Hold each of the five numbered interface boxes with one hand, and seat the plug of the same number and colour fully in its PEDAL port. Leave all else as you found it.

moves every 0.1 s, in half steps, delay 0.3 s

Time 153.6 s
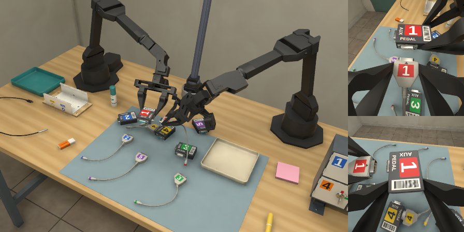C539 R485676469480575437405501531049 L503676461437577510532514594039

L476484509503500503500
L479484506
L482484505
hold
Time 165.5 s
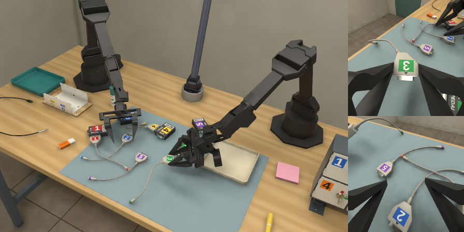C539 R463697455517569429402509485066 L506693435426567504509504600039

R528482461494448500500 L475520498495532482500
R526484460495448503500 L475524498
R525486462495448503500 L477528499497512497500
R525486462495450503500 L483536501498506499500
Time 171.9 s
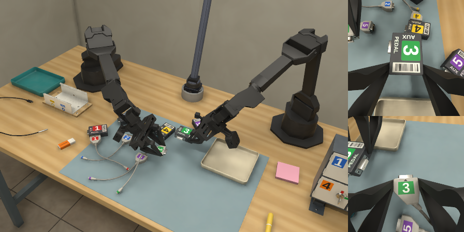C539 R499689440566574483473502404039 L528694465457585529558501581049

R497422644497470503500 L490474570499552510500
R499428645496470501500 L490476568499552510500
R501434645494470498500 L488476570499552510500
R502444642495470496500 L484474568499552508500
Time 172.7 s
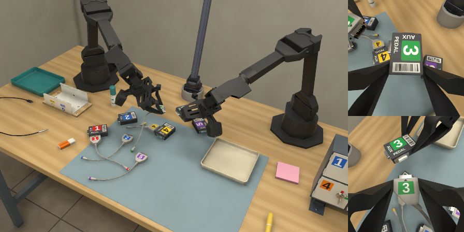C539 R498678483560579507504506400039 L527688486473583548592507539049

R529494526499496497500 L477478543499530508500
R524494510 L485482527
L489484515
hold
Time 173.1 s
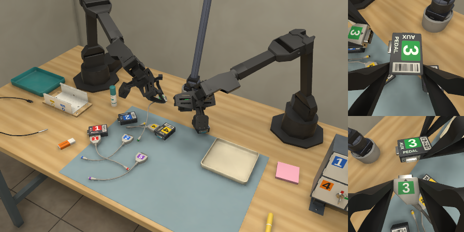C539 R500678498560579514514507401039 L524685496484582554598510515049

hold
hold
R511494497
R517494499496500499500
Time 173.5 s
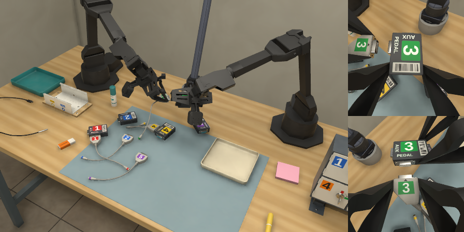C539 R502678500560579515515507401039 L523685499487582555599511508049

R525494500
R529492501
R530492499
R528492499496502499500
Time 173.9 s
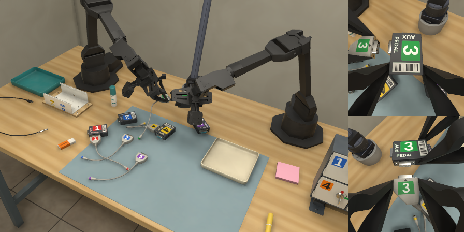C539 R503678500560579515515507401039 L523685499487582555599511508049

R522490497
R520490498
hold
hold
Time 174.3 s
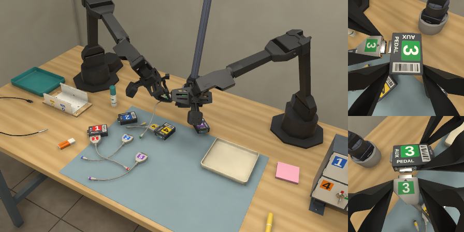C539 R506679501559579514515507401039 L523685499487582555599511508049

hold
R509472497493500496500 L493488502501502504500
R511456499492498493500
R511452499
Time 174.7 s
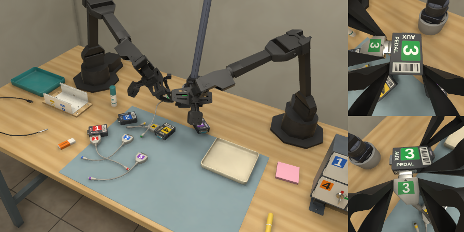C539 R507679501559579514514506401039 L523685499487582555599511507049

hold
hold
hold
R524464510492502491500 L481466494501492509500
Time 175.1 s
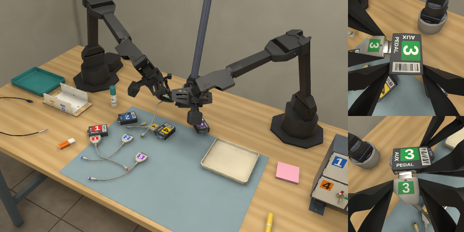C539 R508679501559580514515506401039 L523685499487582555599511507049

R537470521492504491500 L471448486501484515500
R542472524492506491500 L465440484503480518500
R543472529495504490500 L460436487503476518500
R543470531497502491500 L461436491505476518500
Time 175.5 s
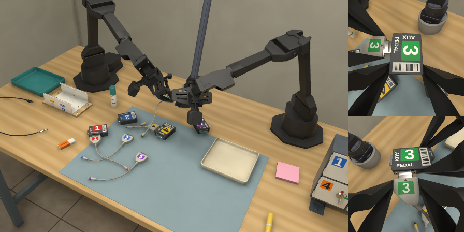C539 R508679501559580513514506401039 L523685499487582555599511507049

L461434496
R542468533497492489500 L465434499504484520500
R540468532497486489500 L466436500502490520500
L469436498
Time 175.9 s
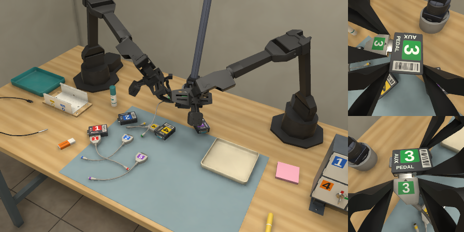C539 R509679501559580509509504401039 L522685497486583554599511509049

R542468533497488489500
R541468530497496489500 L468434494505484518500
R541468528499500489500 L468434494505478518500
R541468530499502489500
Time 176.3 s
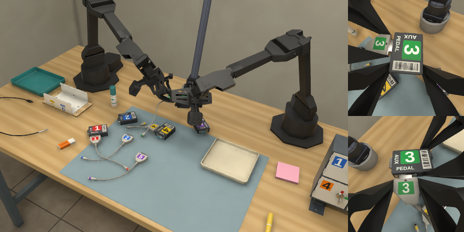C539 R509679501559580510511504401039 L522685498486583554599512509049

hold
R541466530499496489500 L468432496505480518500
R537464529497494489500 L470434496505484518500
R529466522496492492500 L479444501504492514500
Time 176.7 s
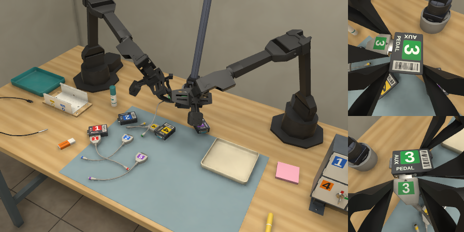C539 R509680501559580509510504401039 L522685498485583554599512509049

R517468514494492494500 L487456506503498511500
R508470507493494496500 L498466512502502507500
R500472500 L508474515501506504500
R497472497490496497500 L510476516501506504500
R497472497
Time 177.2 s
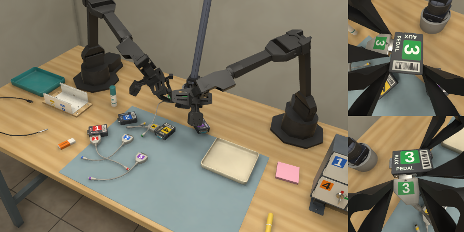C539 R509680501559580509509504401039 L523685498485583554599511509049

hold
hold
hold
R497472495493498496510 L506476506
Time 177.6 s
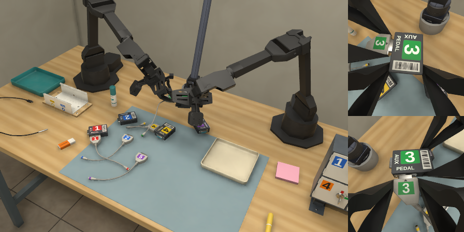C539 R509680502558581510511504401039 L523685499486582555599511509049

R499470497493498496508 L504476506499504504500
R500470500
R500466500 L499472502500500506500
R490446499494500494500
R478424495492502491500
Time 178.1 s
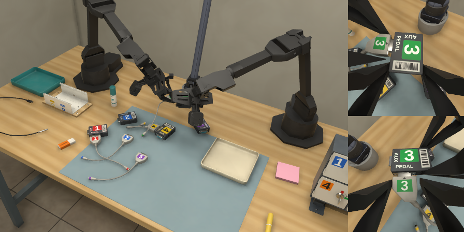C539 R509680502558581510512504401047 L524686499487582555599510508049

R465406484490504491500
R459410470490508492500 L501470498
R464448442490516492500 L521460482499496508500
R476494419488524492519 L546450462498494508500
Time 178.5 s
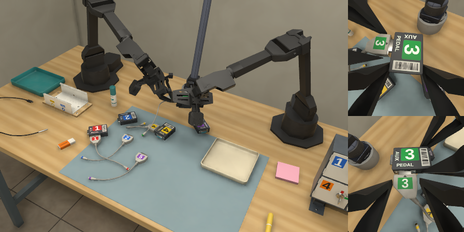C539 R508678502558581510512504401047 L524686499488583555599510508049

R495534412486532491500 L578444443498490508500
R517568423487538494500 L599446436496486507500
R544584456494538494500 L611456431494480506500
R570580487499534496500 L610466433491472503500
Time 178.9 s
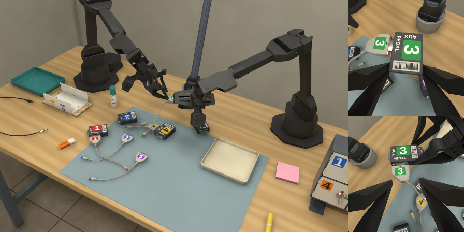C539 R502673496560580505506501400051 L527686497488583555599509509049

R594558508502526492500 L589476428491464503500
R607536514506516489500 L557490424491458501500
R596514510506510489500 L509510415494454498500
R577500504506504489500 L465528408497452497500
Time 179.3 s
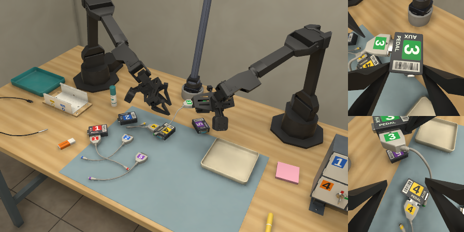C539 R507684487562578489486497401066 L543682488484584552598508518049

R549492499 L428542405501452496500
L402552407504456495500
L391556416505458497500
L391558427506462500500
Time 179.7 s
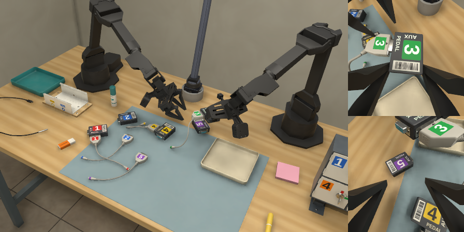C539 R520690489564576487478502402066 L548684476475586545592506539049

R509486497 L406558446505470504500
L428556464503478503500
L457554484
L478552497502494501500
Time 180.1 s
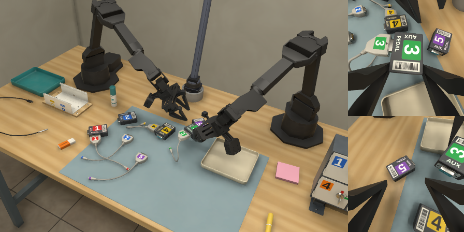C539 R523690489564576488478503402066 L534694463469586541581501559049

L488540504
L492526504501500503511
L494512504
L497508503
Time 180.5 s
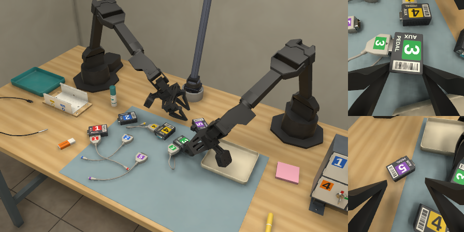C539 R523690489564576488478503402066 L527704459466585540575499566049

hold
hold
hold
R474482496495512490500 L497452495496500505500
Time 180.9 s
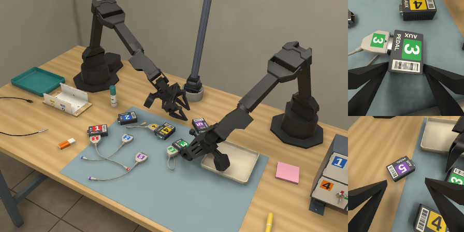C539 R523690489564576488478503402066 L526708459465585540575499566060

R441478495490524486500 L499412491495502509500
R418480492489532484500 L508392507493508508500
R420468488488532486500 L512386527493514508500
R442468490491524489500 L520406561492524506500
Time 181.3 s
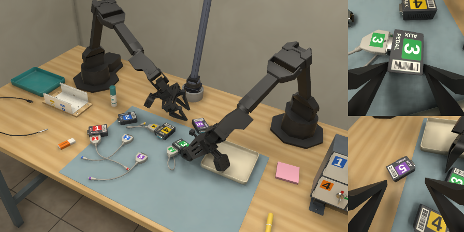C539 R523691489565575488478504403066 L526708460466585541575499566060

L529430598493534502506
L534446621493540502500
L537452630493544502500
R500460494 L541454633493546502500
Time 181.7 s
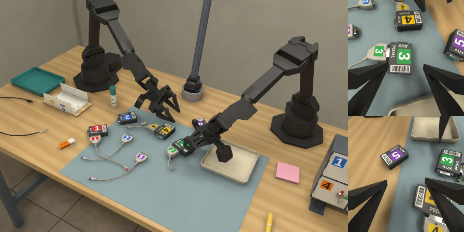C539 R511694489565572477464502407066 L529698463468585541579499562060

L541458631493546502500
L535470617492540504500
L525486599494532506500
L517510571496520505500
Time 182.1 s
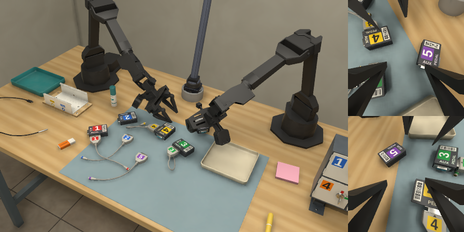C539 R509695489565572476462503408066 L535695482480587545590498543066

L508526545499512502500
L503522524
L501516511
hold
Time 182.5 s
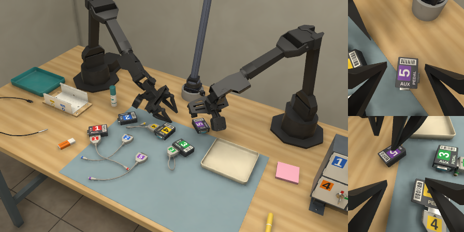C539 R509695489565572476462503408066 L540695498491588546597497526066

hold
L498516506502500501500
L496532507
L494546511
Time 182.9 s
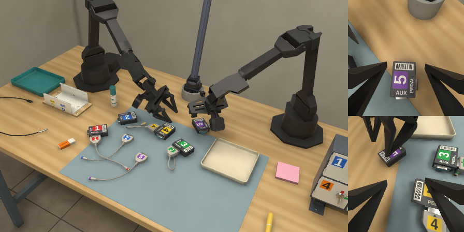C539 R509695489565572476462503408066 L540698500491588546597497524066

L492548512
L492540510
L493528508
hold
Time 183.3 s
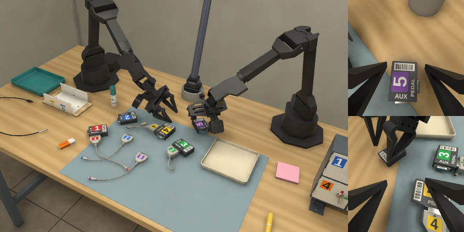C539 R509695489565572476462503408066 L540702501492588547597497524066

hold
hold
L499500502502500501460
L499498502502500501460
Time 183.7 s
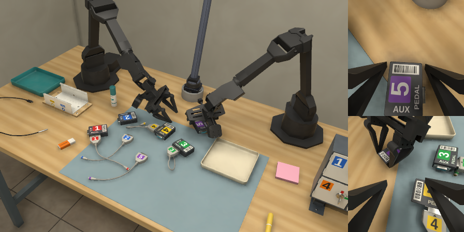C539 R509695489565572476462503408066 L539708502492588547597497524066

L497498501502500501460
L497498501500500500460
L498498499500500500460
L498498499499500502490
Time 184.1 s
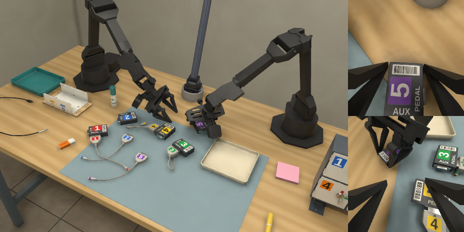C539 R509695489565572476462503408066 L539708502492588547597497524057

L498498499499500502490
L498498499499500502490
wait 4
L490454499498500506500
L484416497497500510500
L482388492497496510500
L479376487498490514500
L481402481498478512500
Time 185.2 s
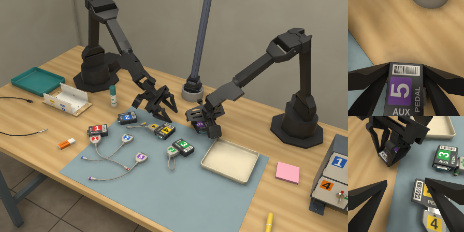C539 R509695489565572476462503408066 L539708502492588547597496524049

L482432477498466512500
L481454475498458512500
L482468473499454510500
L482474471499450510500
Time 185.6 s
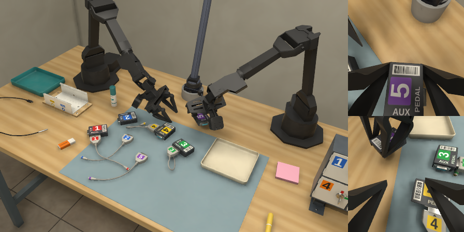C539 R509695489565572475462503408066 L538697501490588546596496528049

L482474471499450510500
L482476471499448510500
L482476473499450510500
L482478473499450510500
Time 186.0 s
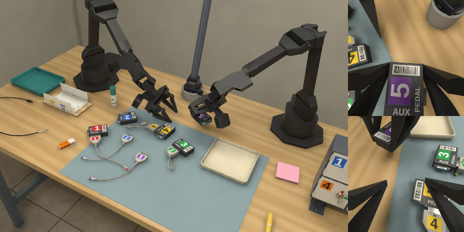C539 R509695489565572475462503408066 L536695497479588542587497550049

L482478473496452511500
L483478474496452511500
L485480476498454512500
L488498479499460508500
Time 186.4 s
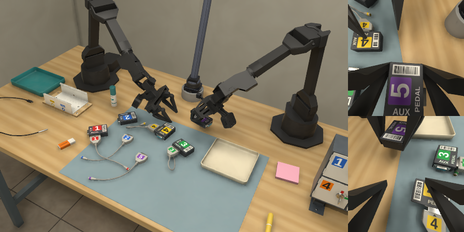C539 R509695489565572475462503408066 L535695493468588534570498571049

L490518484501466504500
L490528491501478503500
L492538498
L494544504
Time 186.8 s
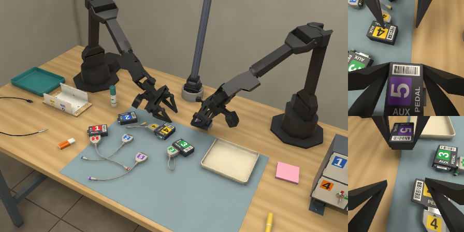C539 R509695489565572475462503408066 L533697489459588524550499587049

L494544506
L494536506501500503500
L494526504501500503511
L495516503
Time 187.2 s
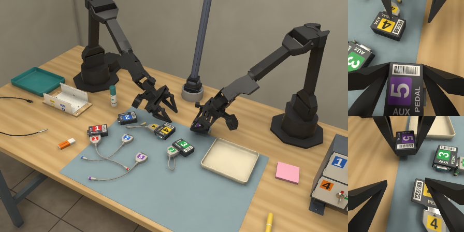C539 R509695489565572475462503408066 L532702488457588521541499591049

hold
hold
hold
hold
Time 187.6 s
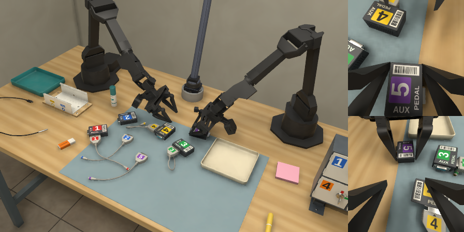C539 R509695489565572475462503408066 L531707489456587521542499591058

L496456494498500506500
R509462492 L492418487499498510500
R539466485495500496500 L497400472498490514500
R574470474499498497500 L497400453498482520500
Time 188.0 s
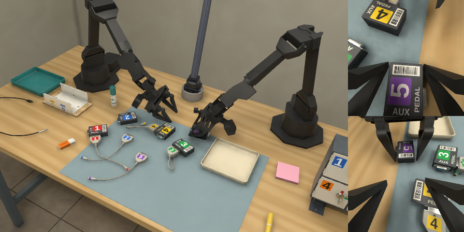C539 R509694489565572475462503408066 L531708489456587521541498591060

R606474465 L500424429496472526500
R613488463 L503450413497466528506
R595498468 L501464399496458530500
R567504476 L498472396497454528500
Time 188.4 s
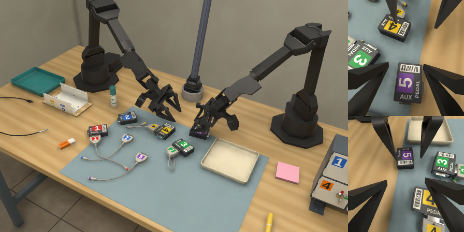C539 R514692487565572475461503408066 L532699485453586519537500593060

R539504483494498498500 L494486401499450523500
R522498490 L489498410498450518500
L479498417498450518500
L467498426497452516500
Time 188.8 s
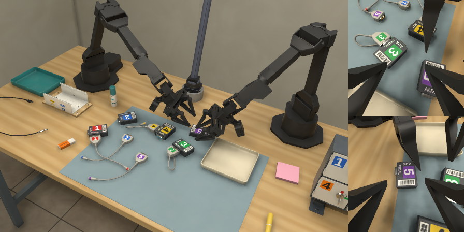C539 R527693483565572476462503408066 L533697471440580507517504599066

L467494441498458512500
L468488456499466510500
L472486470499476508500
L473486474498480508500
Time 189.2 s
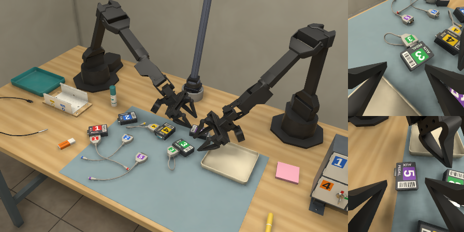C539 R528695482565572476462503407066 L530697459434574490491505599066

L474486477498480508500
L471486474498476508500
L465486465498468506500
L456486454499460504500
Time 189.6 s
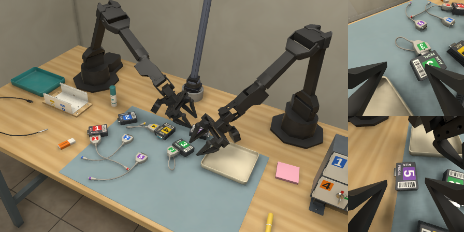C539 R528695482565572476462503408066 L527697454434572480477505597066

L448486445502454501500
L446488447506450500500
L452490453508454501500
L463492465506466500500
